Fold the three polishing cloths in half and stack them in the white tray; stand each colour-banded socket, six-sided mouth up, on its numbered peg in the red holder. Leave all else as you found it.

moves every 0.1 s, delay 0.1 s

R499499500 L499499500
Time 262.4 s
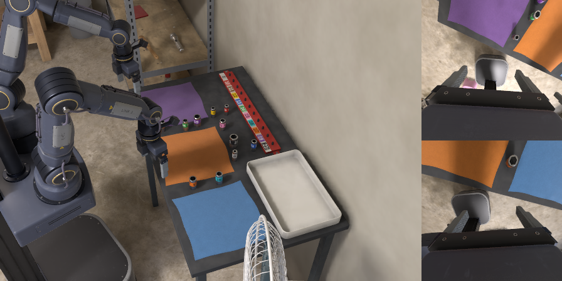C544 R451776504500600500562500422110e408665463 L423760586500600500562500421110e351669583

B503498497
B511492489
B521484479
B531477470
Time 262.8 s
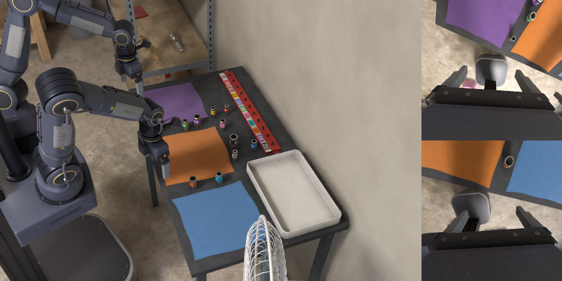C544 R454775502500600500560500420110e410665462 L428759584500600500560500420110e355669583

B539471463
B544467456
B548463451
B549463452
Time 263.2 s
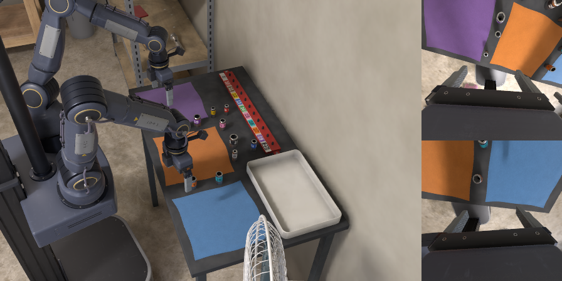C544 R475775488500600500550500414110e425665455 L459760573500600500550500413110e383669581

L498499499 B548463453
B544466456
B539470461
B532476468
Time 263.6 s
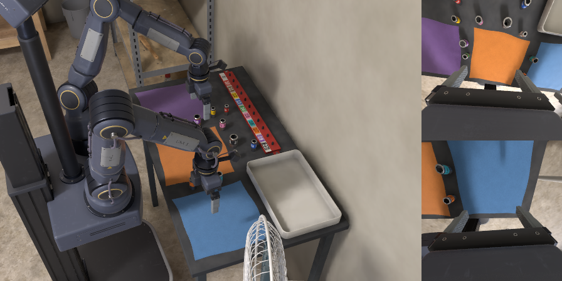C544 R496775469500600500538500407110e442665443 L492759555500600500537500407110e418669574

B521485479
B511493489
hold
hold
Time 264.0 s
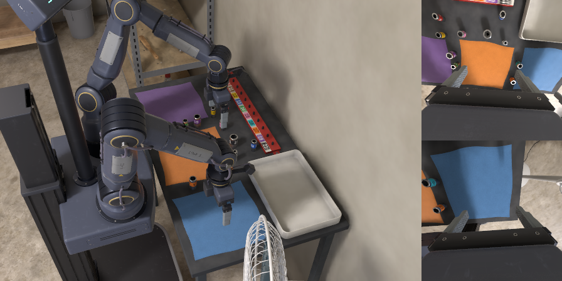C544 R503775461500600500533500405110e449665436 L504759547500600500532500405110e435669569

hold
hold
R500500500500501500496 L499501498500501500496
R500500500500503500493 L498501496500503500493
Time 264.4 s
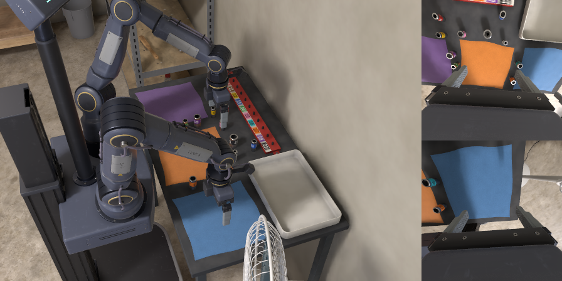C544 R503776461500600500532500405110e449665436 L504760547500600500532500405110e435669569

R501501499500505500500 L498502494500505500500
R502502497500507500500 L498503491500507500500
R502502497500509500500 L497504488500509500492
R503502497500511500493 L497505486500511500493
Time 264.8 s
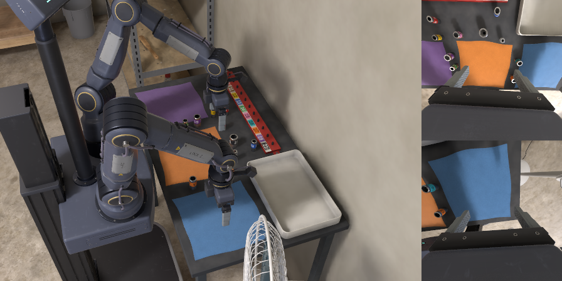C544 R504776460499600500524500403103e451665436 L503761543500600500524500403099e436669568

R503503496500513499500 L497506484500512500500
R504504495500514499496 L497507482500514500496
R505505495500515500500 L496508480500515499500
R505505495500516500497 L496509479499516499497
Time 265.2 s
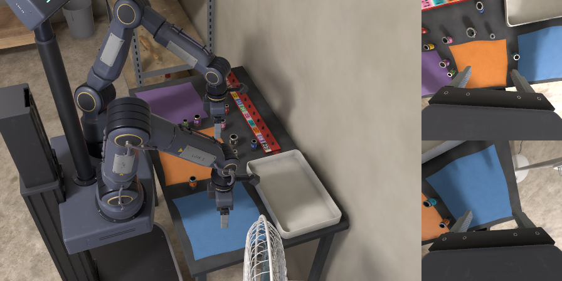C544 R507778458500600500504500400092e452666437 L502764536500600501504501400092e439670566

R505504495500515500500 L496508479499516500500
R505505495500515500496 L496508480500516500496
R504506495500516500500 L497508479500516500500
R504506495499516500497 L496508479500515500497
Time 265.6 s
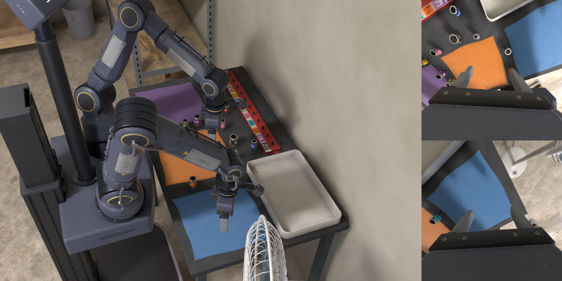C544 R509781456500600501480500402085e456667438 L501768527500600500479500402085e442672563

R504506496499516500500 L496508479500515500500
R504506497500516499496 L496508479500516500496
R503507497500515499500 L497508480500516500500
R502508497500516500497 L496508479499516500497
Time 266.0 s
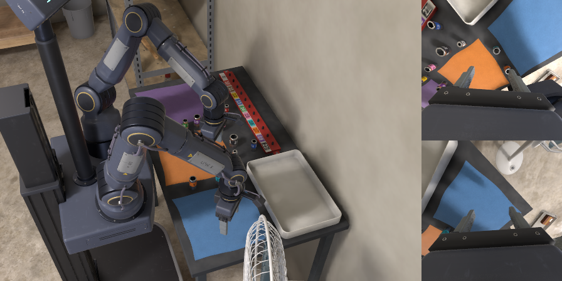C544 R511784454500600500457500410078e460667439 L500772517500600501456500410078e446674559

R502507497500516500500 L496509480499515499500
R502507498500515500496 L497510481500515499496
R501508499500516500500 L496512480500516500500
R501509499500516499497 L497512482500516500497
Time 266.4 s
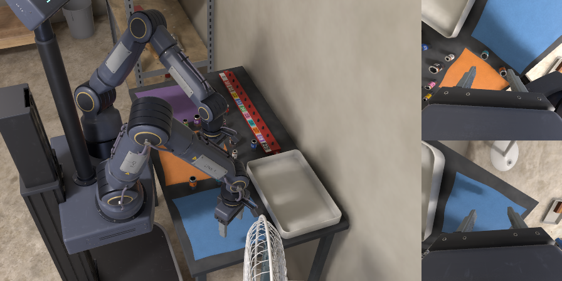C544 R513788452499600500436500423071e463669440 L499777508500600500436500423071e450677555

R501509499500516499500 L497514484500516500500
R500508499500516500496 L497517486499516500496
R500508500500515500500 L497518488499516500500
R500509500500515500497 L497519490500515500497
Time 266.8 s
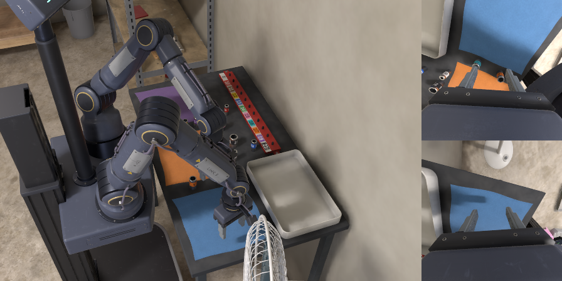C544 R513792452500600500419500441064e467670442 L498784501499600500419500441064e455681551

R499509500500515500500 L498520492500515499500
R499508500500514500496 L498519494500514499496
R498507501499513500500 L498518497499513500500
R499506501499511499497 L499515499500511500497
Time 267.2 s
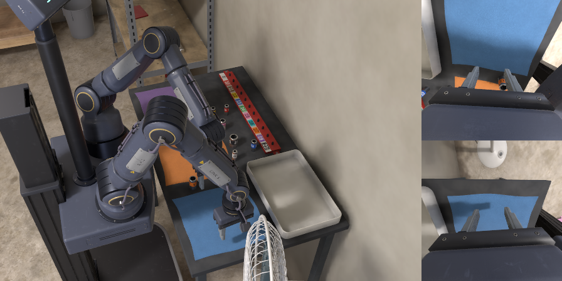C544 R514796451499600500408500461057e471671444 L497792497500600500408500461057e460686548

R499505501500506499500 L499513500500506500500
R498504500500502500496 L499510499500502500496
R498502500 L499507500
R499501501 L499505501
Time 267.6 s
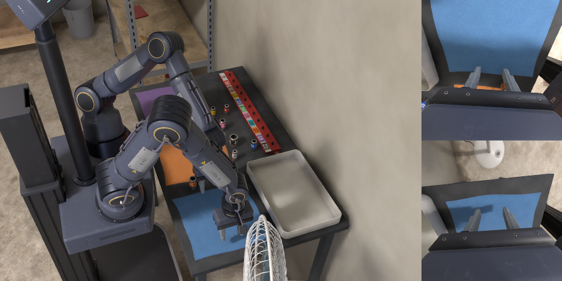C544 R513799451500600500405500468050e474672446 L498798497499600500405499468050e463690547

hold
hold
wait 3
R498498500 L498499500
hold
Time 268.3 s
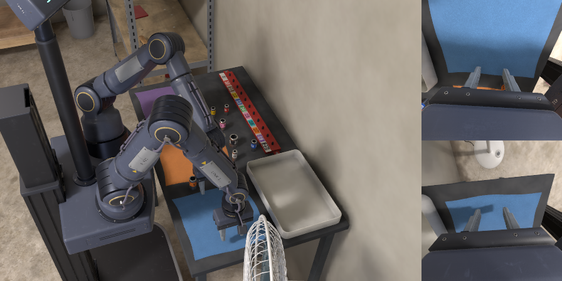C544 R513799452500600500405500468050e474673446 L498799497499600500405500468050e463690546

L498499501
hold
hold
R499503501 L499502500
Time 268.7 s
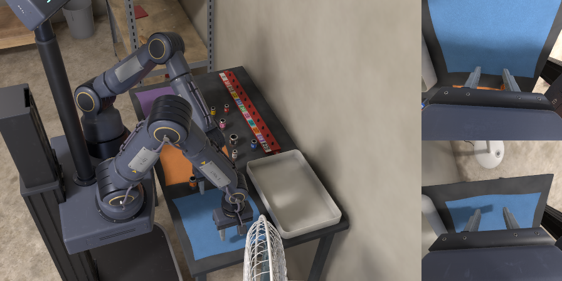C544 R513799451500600500405500468050e474672446 L497799497499600500405500468050e463690547

R499506501 L499506500
R498509501 L499510500
R498511500 L498511500
R499512500 L498511500
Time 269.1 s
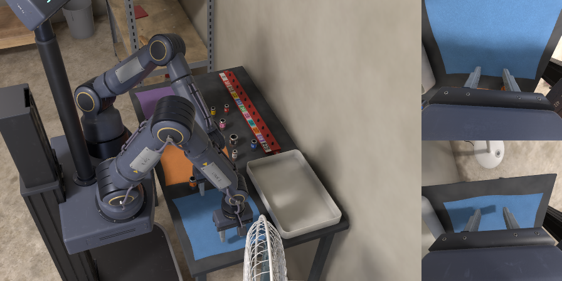C544 R513801452500600500405500468050e476674447 L497802497499600500405499468050e464691546

R499510501 L499510501
R499508501 L499509501
R499507500 L499507501
R499505500 L499504501
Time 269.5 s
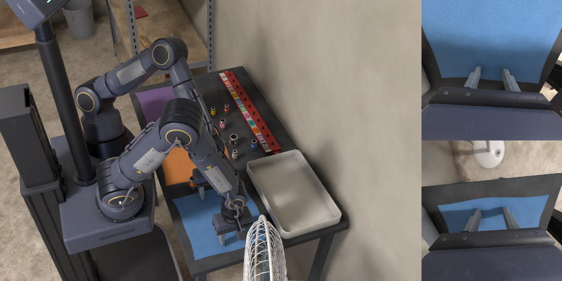C544 R513806452500600500405500468050e480676448 L497806497499600500405499468050e466694544

R499502500 L499503500
hold
hold
R499502501500500500490 L499502501499500500490
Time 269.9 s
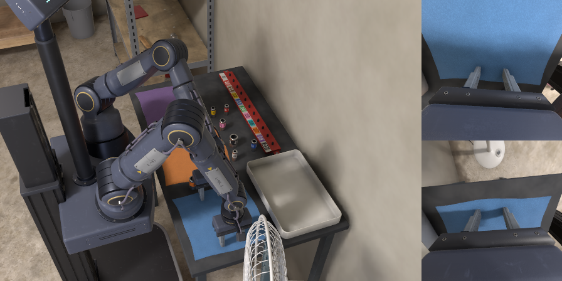C544 R513808452500600500405500468050e481677448 L497807497500600500405500468050e466694544

R499502501500500500490 L499502501499500500490
R499502500500500500490 L499502500500500500490
hold
hold
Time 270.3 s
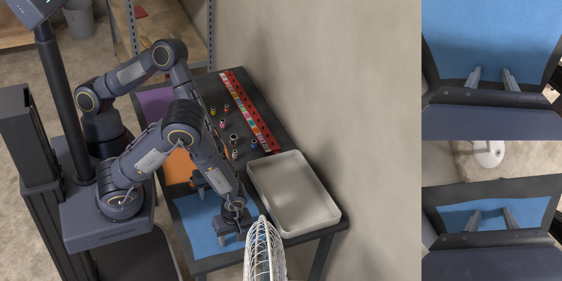C544 R513808452500600500405500468050e481677448 L497807497500600500405500468050e466694544

R499502501500500500503 L499502501500500500503
R499502501500500500496 L499502501500500500496
hold
hold
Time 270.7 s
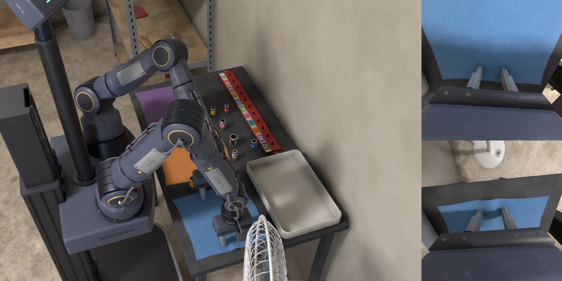C544 R513808452500600500405500468043e481677448 L497807497500600500405500468043e466694544

R499502500500500500492 L498502501499500500492
R499502500500500500504
L498502501500500500500
hold
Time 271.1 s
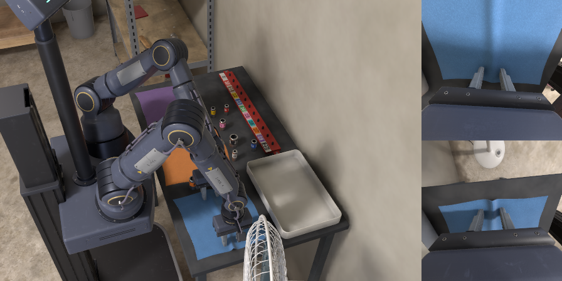C544 R513808452500600500405500468036e481677448 L497807497500600500405500468036e466694544

R498502500500500500494 L498502501500500500495
hold
R498502500500500500494 L499502501
hold
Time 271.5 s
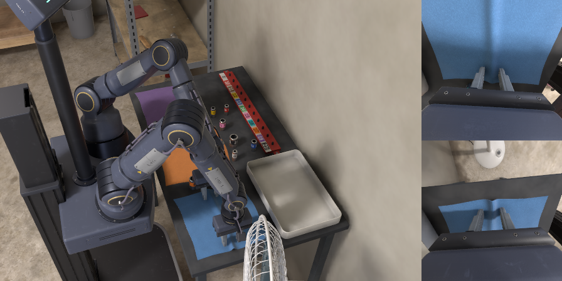C544 R513808452500600500405500468037e481677448 L497807497500600500405500468031e466694544

hold
hold
R499502501500500500492 L499502501500500500492
hold
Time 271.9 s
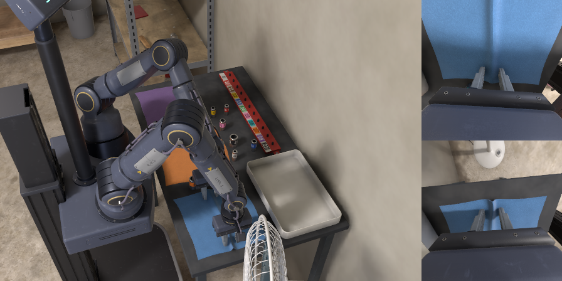C544 R513808452500600500405500468025e481677448 L497807497500600500405500468031e466694544

hold
hold
hold
hold
R499502500500500500494 L498502501500500500495
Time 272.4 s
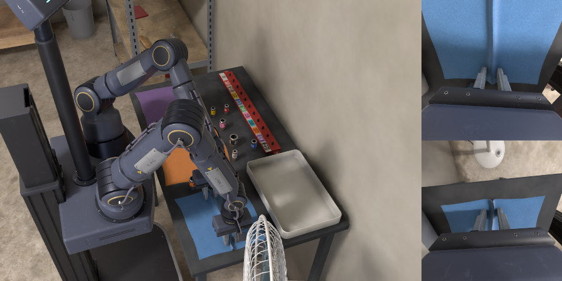C544 R513808452500600500405500468024e481677448 L497807497500600500405500468024e466694544

hold
hold
hold
hold
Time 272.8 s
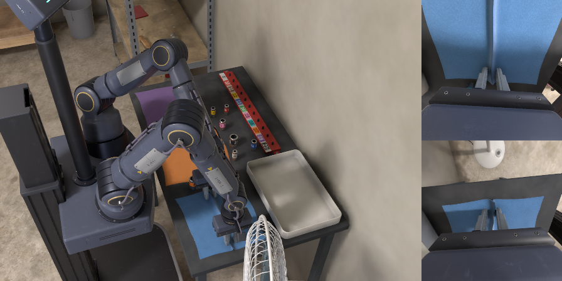C544 R513808452500600500405500468019e481677448 L497807497500600500405500468019e466694544

hold
R499502501500500500493 L499502501500500500492
hold
hold
hold
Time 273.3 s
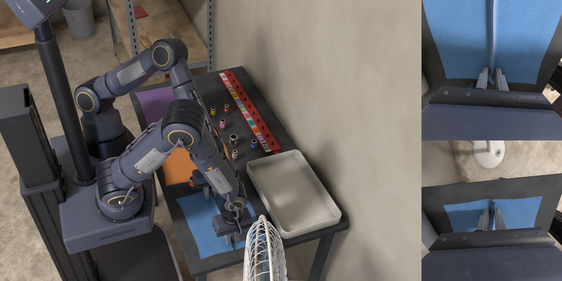C544 R513808452500600500405500468013e481677448 L497807497500600500405500468012e466694544

R499502500500500500494 L498502501500500500494
R499502500500500500494 L498502501500500500494
L499502501500500500495
hold
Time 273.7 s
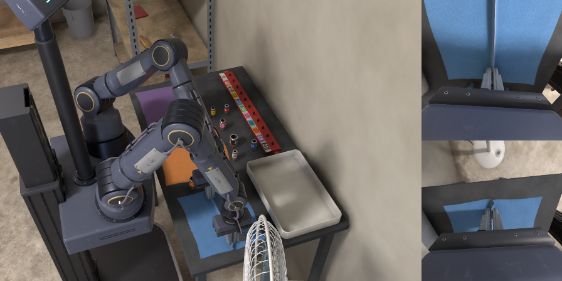C544 R513808452500600500405500468005e481677448 L497807497500600500405500468003e466694544

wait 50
R499499501 L498500501
R499496501 L498497501
R499493500500500500495 L499493501
R498489500 L499489500
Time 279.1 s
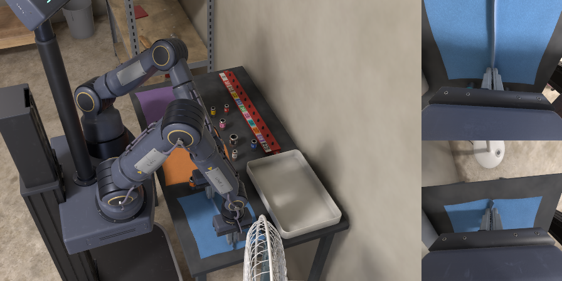C544 R513807452500600500405500468004e481677448 L497807497500600500405500468002e466694544

R498487501 L499487500
R499485501 L498485501
R499483501 L499483501
R499481500 L499481500
